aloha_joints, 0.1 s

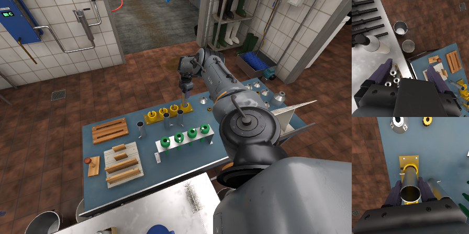R joints 67 78 -138 39 -27 43 45, 198 -838 166, 0 1 -100, -59 81 1, 43. L joints 45 -15 -18 77 7 -98 14, 667 -1 425, 40 -14 -91, -7 -99 12, 94. Torso joints 631. Base. Head -83 54. Camera 169 -73 935, 7 -59 -80, -99 -12 0
[0.778, -0.255, -0.316, 1.340, 0.129, -1.712, 0.239, 1.00, 1.164, 1.359, -2.410, 0.677, -0.467, 0.755, 0.778, 0.45, 0.631, 0.000, 0.000, 0.000, -1.447, 0.935]

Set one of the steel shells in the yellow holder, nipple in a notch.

[0.779, -0.255, -0.315, 1.340, 0.129, -1.712, 0.239, 1.00, 0.971, 1.304, -2.297, 0.593, -0.375, 0.792, 0.847, 0.30, 0.631, 0.000, 0.000, 0.000, -1.447, 0.935]
